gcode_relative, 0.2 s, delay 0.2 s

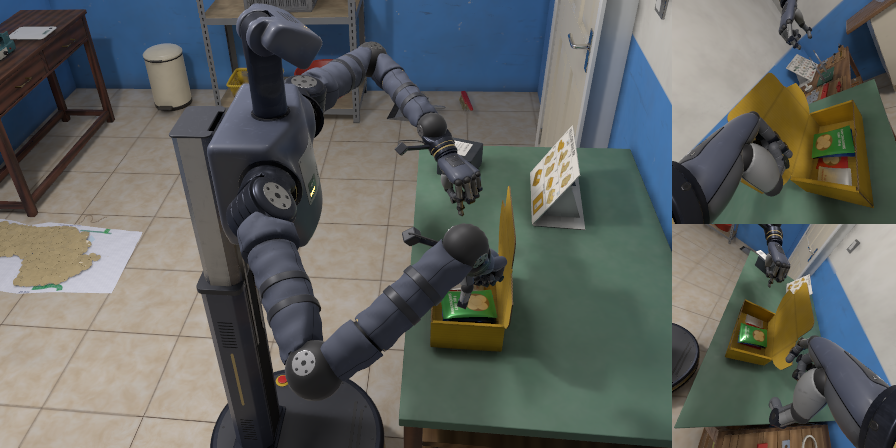R 461 -256 1113, 0 0 -100, 35 93 0, 40, tips 15 9 115, 15 84 117, 6 43 74, -10 40 66, -21 39 60. L 455 124 1027, 21 -32 -92, -47 79 -38, 0, tips 21 -44 80, 17 -48 124, 7 -43 74, -10 -40 66, -22 -39 60. Base. Camera 382 -1200 1987, -14 79 -60, 99 13 -6

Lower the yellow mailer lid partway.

T1 G91 G1 X0.0 Y0.0 Z0.0 A0.0 B0.0 C0.0 S39.4
T2 G91 G1 X2.1 Y-9.8 Z13.5 A-5.2 B-4.1 C3.7 S0.0
